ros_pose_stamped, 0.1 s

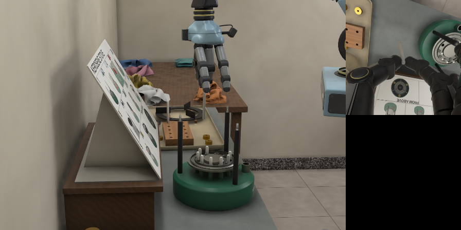R 516 256 1066, -3 5 -100, -52 85 6, 3, tips 0 -15 176, 30 97 175, 0 11 178, -30 103 172. Base. Camera 241 1598 1369, 25 -92 -29, -96 -27 0
pose: {position: {x: 0.5156, y: 0.2560, z: 1.0664}, orientation: {x: 0.272, y: -0.962, z: -0.027, w: 0.009}}
gripper: {position: 0.0027}
thumb: {thumb_x: 0.0000, thumb_y: -0.0145, thumb_z: 0.1757}
index: {index_x: 0.0303, index_y: 0.0967, index_z: 0.1754}
middle: {middle_x: 0.0000, middle_y: 0.0115, middle_z: 0.1777}
ring: {ring_x: -0.0303, ring_y: 0.1035, ring_z: 0.1724}
base: {forward: 0.0000, left: 0.0000, turn_left: 0.000}

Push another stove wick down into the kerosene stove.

pose: {position: {x: 0.4888, y: 0.3123, z: 1.0663}, orientation: {x: 0.276, y: -0.961, z: -0.031, w: 0.012}}
gripper: {position: 0.0005}
thumb: {thumb_x: 0.0000, thumb_y: -0.0070, thumb_z: 0.1728}
index: {index_x: 0.0303, index_y: 0.0948, index_z: 0.1766}
middle: {middle_x: 0.0000, middle_y: 0.0005, middle_z: 0.1732}
ring: {ring_x: -0.0303, ring_y: 0.0985, ring_z: 0.1744}
base: {forward: 0.0001, left: 0.0000, turn_left: 0.000}
